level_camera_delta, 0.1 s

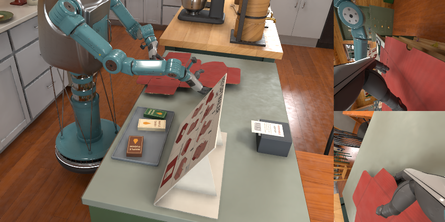R 215 682 1307, 57 15 81, 39 81 -43, 65, tips 15 6 125, 21 87 125, 4 87 125. L 9 705 1488, 69 70 -19, 23 4 97, 96, tips 15 12 123, 21 -106 124, 4 -106 125. Base. Camera 739, 2 56 83, 100 -4 0

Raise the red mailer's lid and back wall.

R500502501501500500501t500500500i500500500m499502500 L509516498497500491500t500500500i500500500m500500501 B500500500
